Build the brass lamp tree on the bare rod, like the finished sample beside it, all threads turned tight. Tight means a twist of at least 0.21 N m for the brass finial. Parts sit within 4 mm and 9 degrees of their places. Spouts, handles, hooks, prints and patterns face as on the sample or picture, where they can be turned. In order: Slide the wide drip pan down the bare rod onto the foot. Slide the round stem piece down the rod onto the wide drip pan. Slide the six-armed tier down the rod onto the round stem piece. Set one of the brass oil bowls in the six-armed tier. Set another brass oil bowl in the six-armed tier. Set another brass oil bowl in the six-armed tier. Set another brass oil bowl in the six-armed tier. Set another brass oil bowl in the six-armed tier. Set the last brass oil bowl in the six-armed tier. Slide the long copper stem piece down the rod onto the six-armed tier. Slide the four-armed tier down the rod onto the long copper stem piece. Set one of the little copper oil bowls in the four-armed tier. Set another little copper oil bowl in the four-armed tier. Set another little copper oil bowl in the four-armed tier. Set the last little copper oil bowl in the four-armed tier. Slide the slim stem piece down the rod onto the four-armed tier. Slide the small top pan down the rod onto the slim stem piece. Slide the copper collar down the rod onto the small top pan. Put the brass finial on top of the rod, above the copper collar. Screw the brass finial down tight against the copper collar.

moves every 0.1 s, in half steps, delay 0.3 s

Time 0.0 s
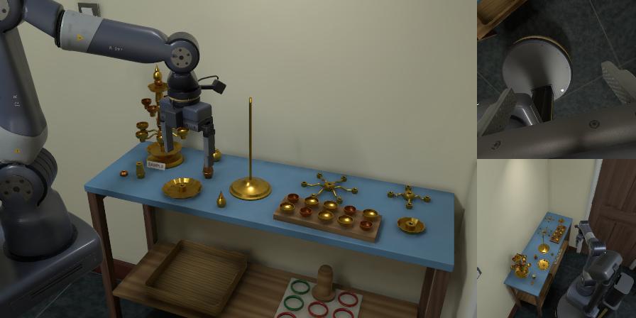C528 R473625483500600500577500436110e393540477

hold
B502497503
B507488511
B514476521
B521465530
B526456538
B529452542
B532449546
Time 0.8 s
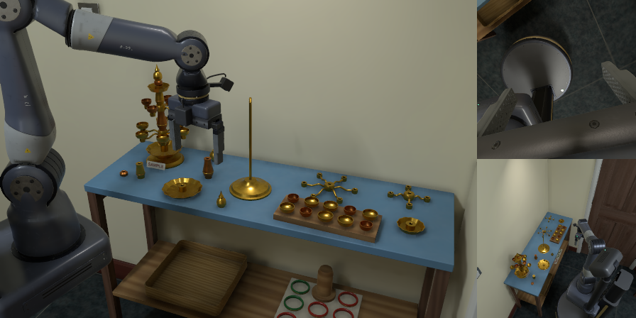C528 R482625487500600500581500441110e403540477

B532449546
B530451544
B526457538
B521464531
B515475522
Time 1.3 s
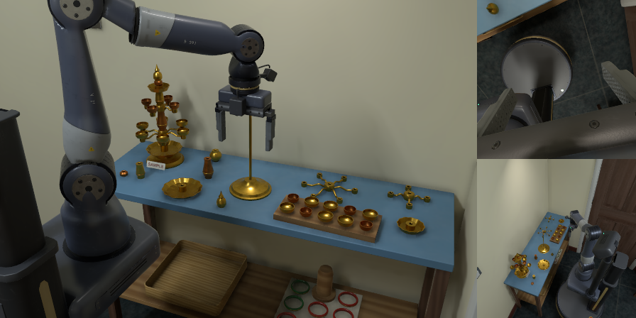C528 R507625500500600500589500454110e427540478

B508487512
hold
hold
hold
hold
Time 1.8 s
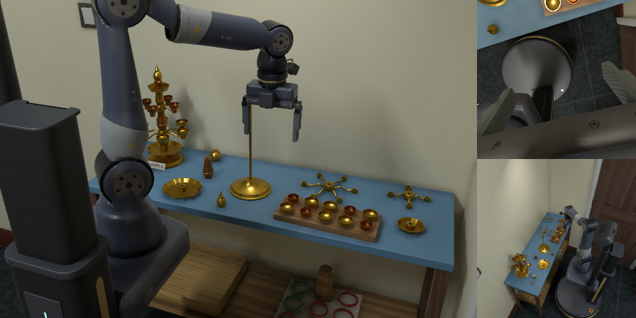C528 R520625510500600500592500462110e445540481

hold
R500498500
hold
Re496512497
Re494522496
Re492526497
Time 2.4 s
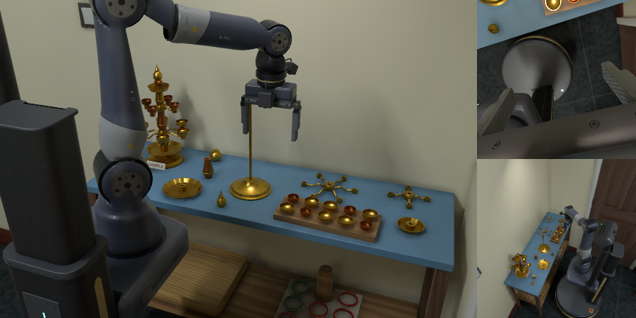C528 R519625509500600500592500462110e444540481

Re492528497
R500498500e492532497
Re492536497
Re492538497
Re494540496
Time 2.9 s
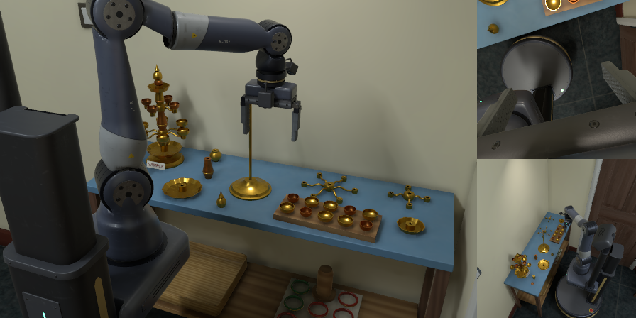C528 R520625509500600500592500462110e443545480

Re495540498
Re496540497
Re497540499
Re497540499
Re497540499
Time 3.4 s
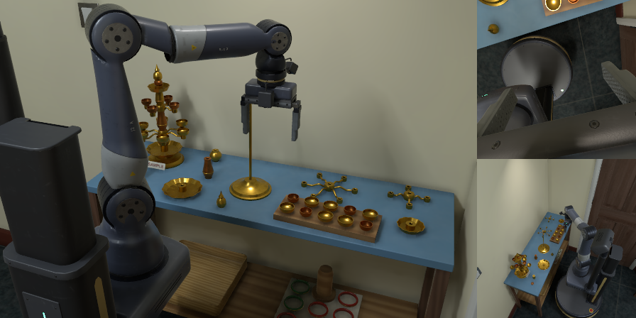C528 R519625509500600500592500462110e441556480

R500500500e500536500
Re500530500
Re500524500
hold
R500502500e500512500
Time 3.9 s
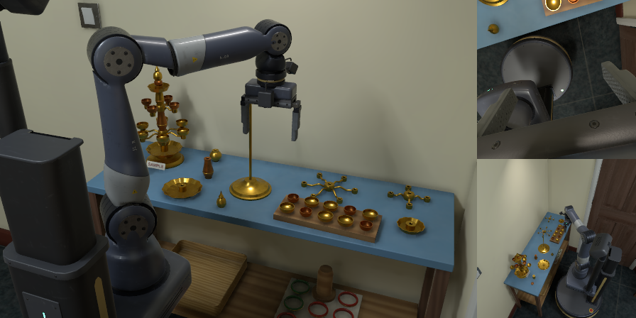C528 R519625509500600500592500462110e440566479

hold
hold
hold
hold
E497499
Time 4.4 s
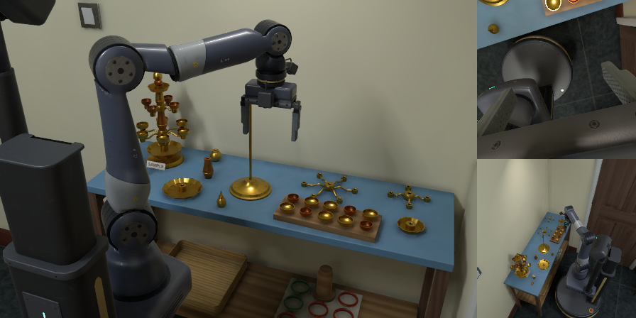C528 R519625509500600500592500462110e441571479

E479495
E450488
E422481
E410478
E421480
E449487
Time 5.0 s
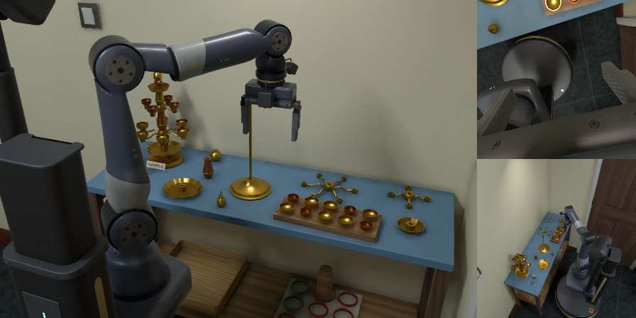C528 R519625509500600500592500462110e441571479

hold
hold
hold
hold
hold
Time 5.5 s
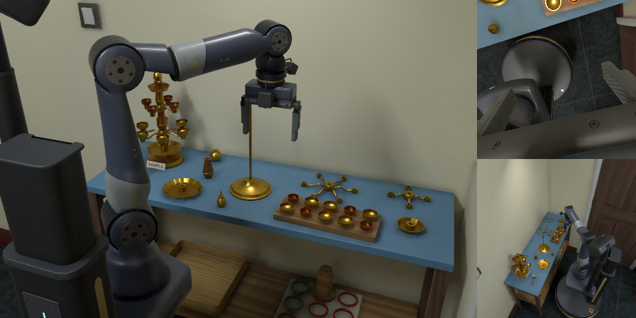C528 R519625509500600500592500462110e441571479

hold
R491508506500500500460
R479518514502500501460
R463532530503502500460
R447546543507506498460
R439554551511510496460
R436556555512512494462
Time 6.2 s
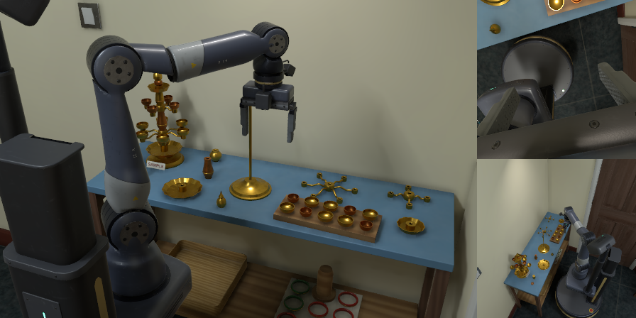C528 R516628512500600501592500462093e438571478

R435556556512512494500
R435558559515512494500
R438556559516514492500
R437556560516514492500
R437554557516514492500
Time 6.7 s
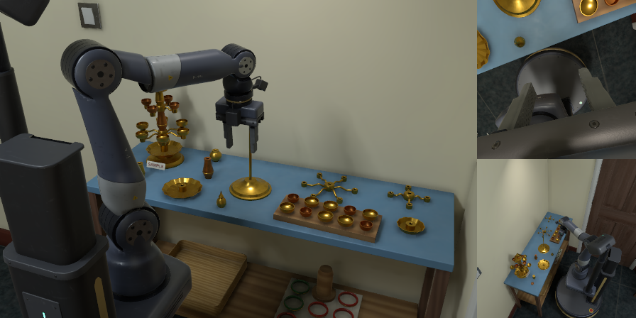C528 R501642525505600509589500454052e429571473

R432554557518514489500
R430552553520512487500
R429548547520512487500
R437540537518510489500
R442536531517510488500
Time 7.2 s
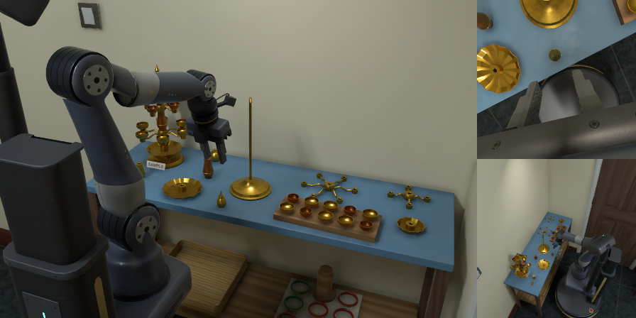C528 R483657541516596522582499442041e427572465

R450532527514508488500
R455532526513508490500
R462530524512508491500
R464528521512506491500
R466530519512506491500
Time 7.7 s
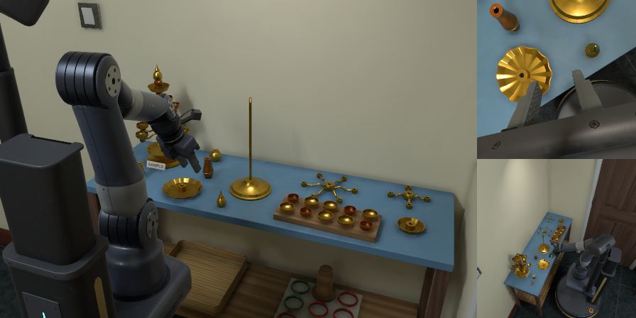C528 R465669552532588535575499434041e434572463

R469532522512506491500
R472534521512506491500
R473534522512506491500
R480538523510506490500
R489540524509506492500
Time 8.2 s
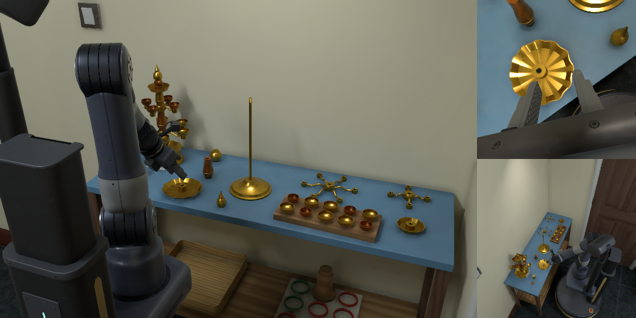C528 R456677557541582541572499430041e437571473

R497534520
R505522514503502500500
R505512506
hold
hold
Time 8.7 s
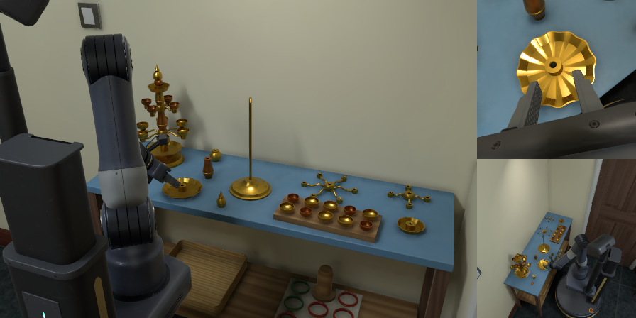C528 R451687564549575545568499427041e433572493

hold
hold
R506502505
R514506511
R523512520
R528518526
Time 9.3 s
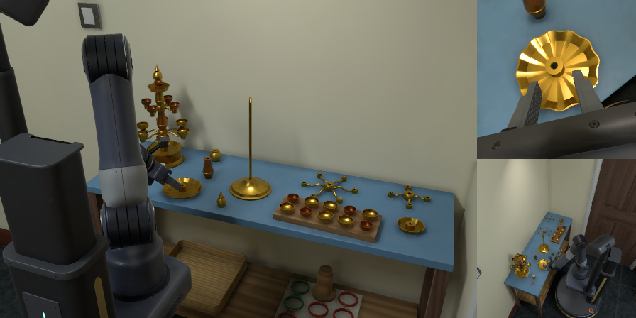C528 R452689565549575545568500427041e432572496

R525522524
R519522514
R510514507
R503508502
hold
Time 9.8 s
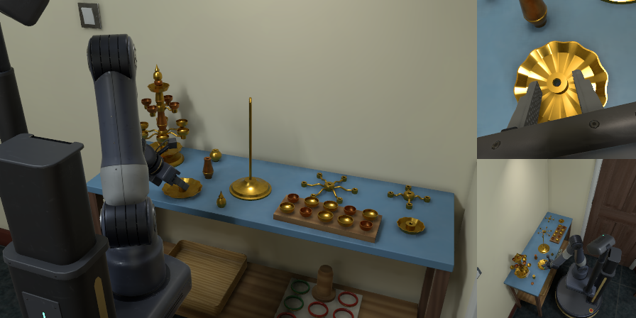C528 R458694570549575545568500427041e434575506

hold
hold
R501498498500500500460
R501498498500500500460
R501500498500500500460
R500500500
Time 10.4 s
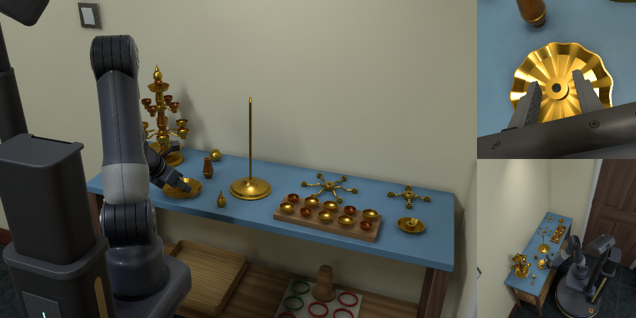C528 R459695571549575545568500427041e434576507

hold
hold
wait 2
R501486498
R503470500500498500500
R507448500500496500500
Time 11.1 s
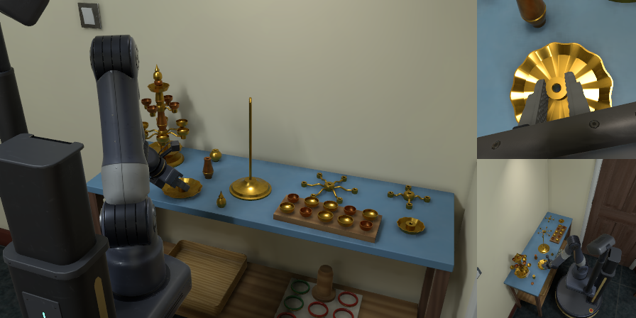C528 R459695571549575545568500427024e434576507

R512428501501492498500
R516420502503488500500
R520422503500484500500
R524426505500482500500
R524434505500482500500
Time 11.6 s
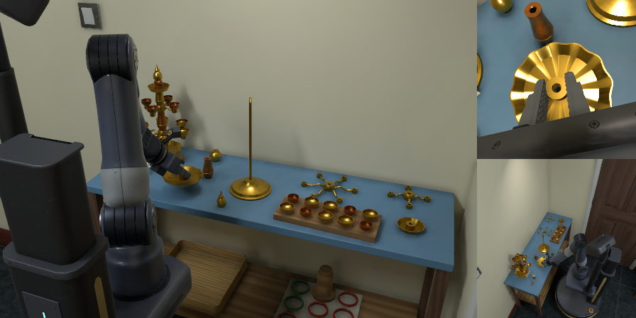C528 R460683571547574548571500430024e435572495

R524436505500482500500
R522442504501482498500
R521442506501482498500
R521444506498484499500
R522442504498484499500
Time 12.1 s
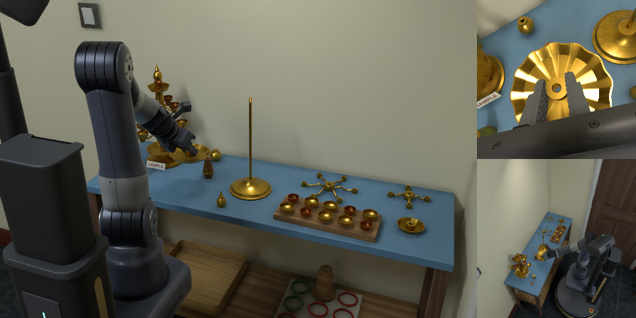C528 R467662573537574556583501444024e436571471

R524440505500482500500
R525436506500480500500
R528430506500478500500
R534422505501476498500
R539416504501472498500
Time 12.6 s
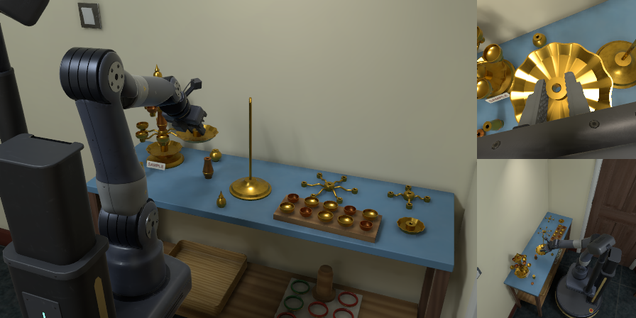C528 R473646574528575561591500458024e432572464

R545412504500470500500
R553410503500470500500
R560412500501468498500
R565418497501466498500
R572434494501464498500
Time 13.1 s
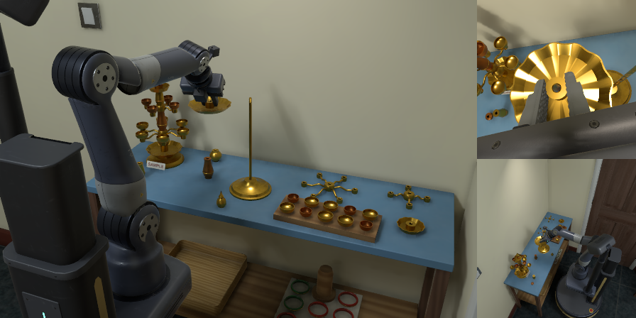C528 R483625575513575565598501480024e429572466

R577458491501466498500
R577490488500470500500
R567518488500474500500
R540530493501484498500
R516526495
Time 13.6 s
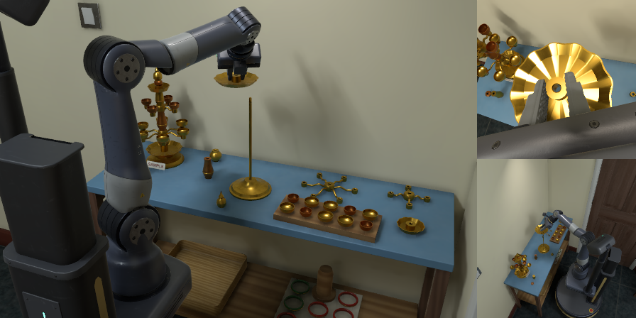C528 R503608573492574566599500513024e440571480

R502514497500500500500
hold
hold
hold
hold
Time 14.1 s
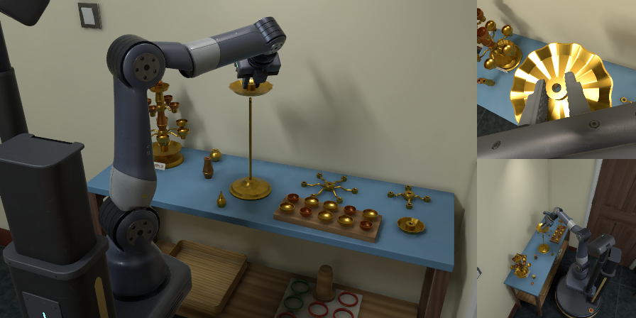C528 R510614572485574565597500522024e449572486

hold
hold
R498498499
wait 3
R498510496500496500500
R498524493500494500500
R499528494
R501524498
R500526500
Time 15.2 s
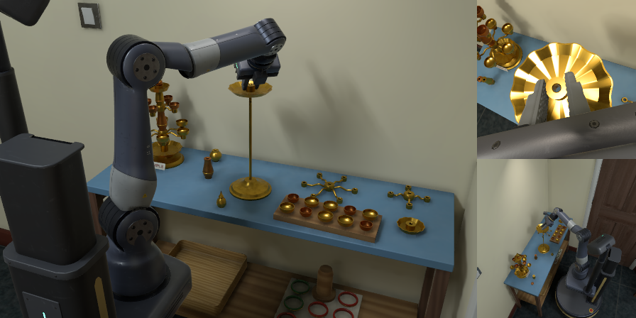C528 R510616572484574565597500524024e449572486

R498534499
R500556497
R501580498
R501598498
R500606497
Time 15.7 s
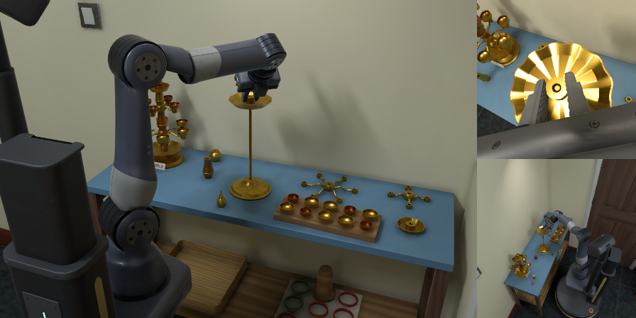C528 R510625571483574565597500525024e449572487

R500606497
R501608498
R498610499
R498606499
R500602497
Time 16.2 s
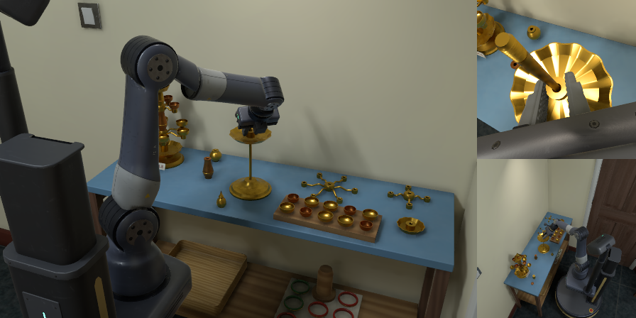C528 R510653571483574565597500525024e455573490

R501594498
R501572498
R500546497
R500522497
hold
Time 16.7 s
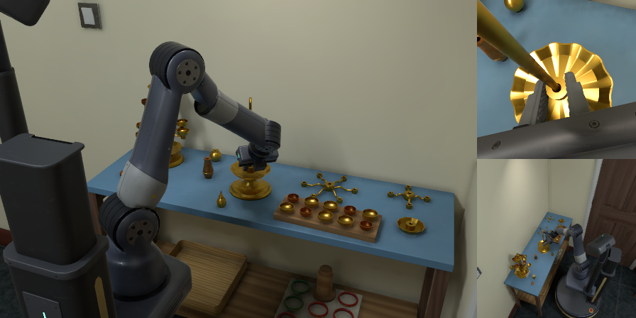C528 R510682571483574565597500525024e468579499

hold
R500500500500500500518
hold
hold
hold
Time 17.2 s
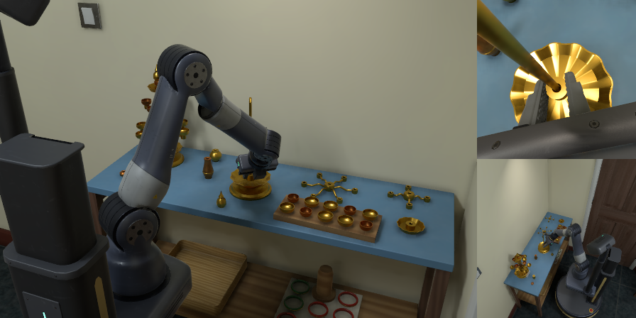C528 R510686571483574565597500525024e471581501

R498498499
hold
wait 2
R503488490
R506476479
R503464462498502499500
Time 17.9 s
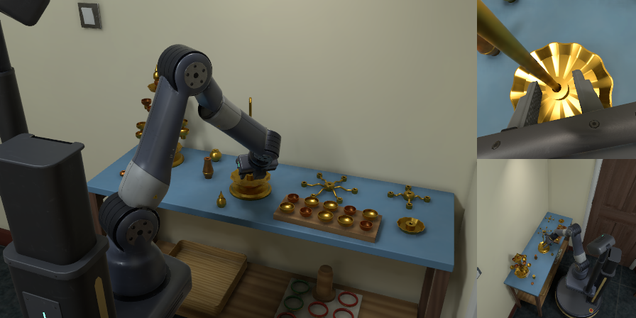C528 R510686571483574565597500525042e471581501

R497458450497504500516
R479454454496504499500
R456456469491506498500
R430462493487510498500
R414468515485512496500
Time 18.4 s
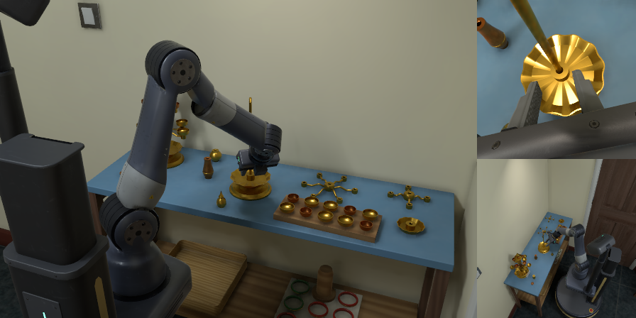C528 R509677561485576564597500523042e463576493

R410478540487512498500
R417488560488510499500
R428496576488506499500
R436500585490504500500
R441504588492504501500
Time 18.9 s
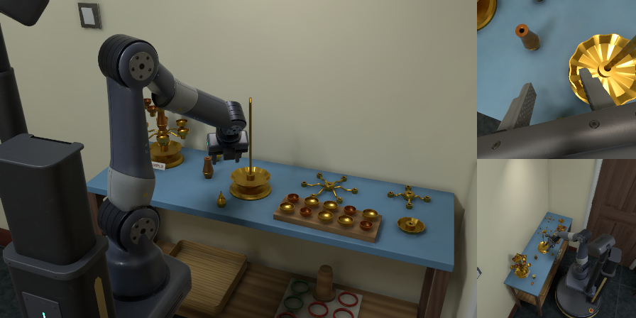C528 R489670566493583556599500513058e445571486

R449506591
R466510592500498500500
R491514588504492501500
R524520578512484504500
R549526567518478506500
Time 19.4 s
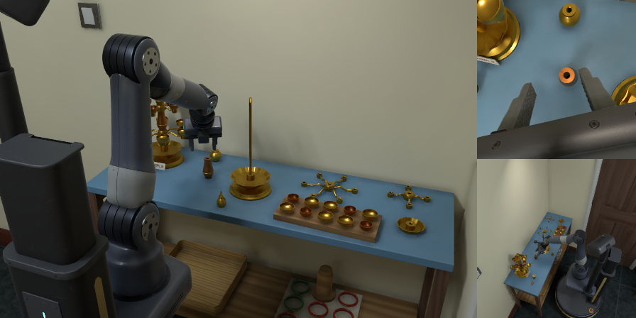C528 R472671593495587550599499511058e446574499

R555536559519478504500
R546544555518482503500
R527538540510490503500
R510526523504496501500
R501510508
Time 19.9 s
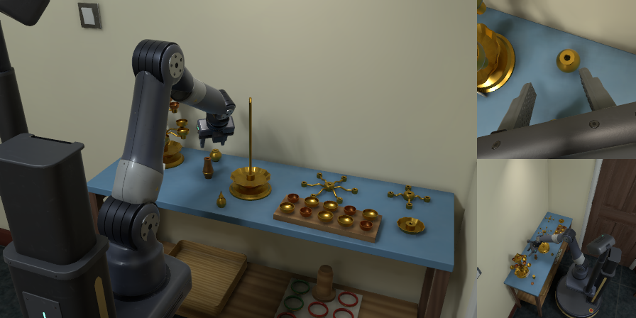C528 R481678610484580558596500527058e456580514

hold
hold
hold
hold
R498506506
R496514515
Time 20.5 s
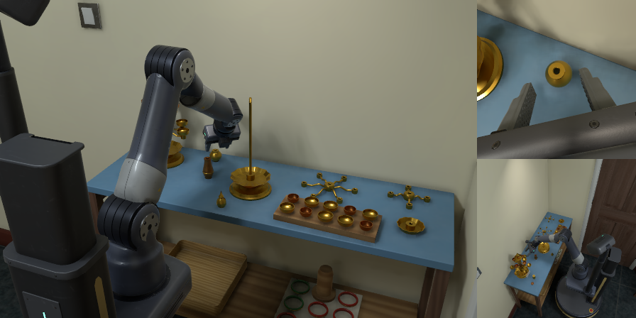C528 R483683615481578560595500530058e461585521

R494528525
R492538531
R494542525
R498536513
R498520503
R498508499
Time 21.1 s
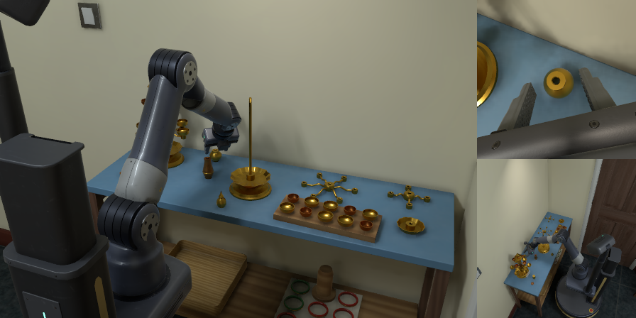C528 R482689620481578560595500530058e462589527

R501502498
R501500498
hold
R500498497500500500460
R500498497500500500460
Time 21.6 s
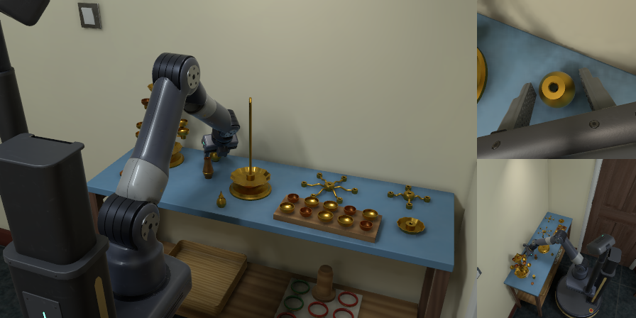C528 R482695622481578560595500530058e463592531

R501498498500500500460
R500498500500500500460
R500498500500500500490
R500498497500500500490
R500498497500500500490
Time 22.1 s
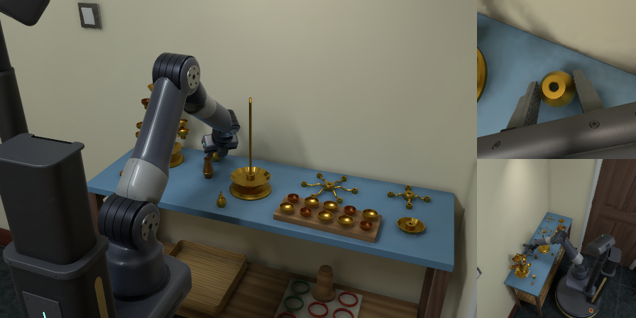C528 R482695622481578560595500530042e463592531

hold
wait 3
R501484498
R501468498
R502440491
R503420482502502501500
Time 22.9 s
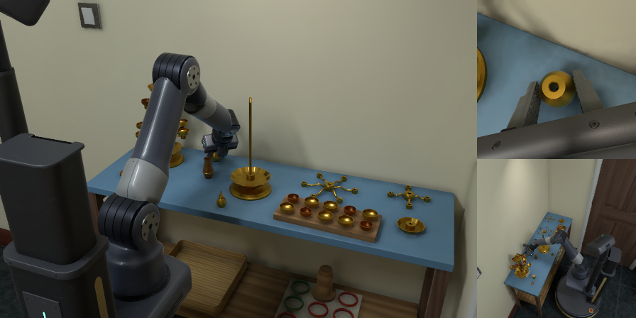C528 R482695622481578559595500530042e463592530

R509406474502504501500
R511402468500504500500
R512402464500506500500
R514402461500506500500
R516404459500504500500
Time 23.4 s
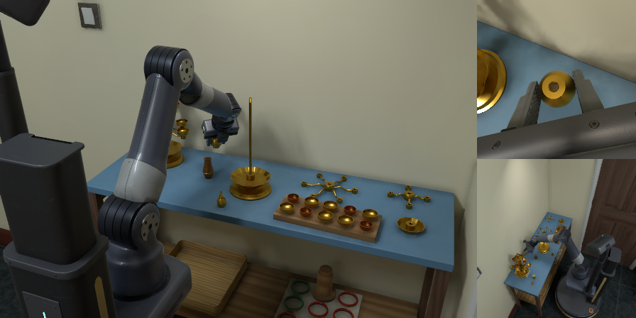C528 R483675618482578560596500528042e459583518

R519404459500504500500
R521406458500504500500
R523408460
R528408456500502500500
R531410453
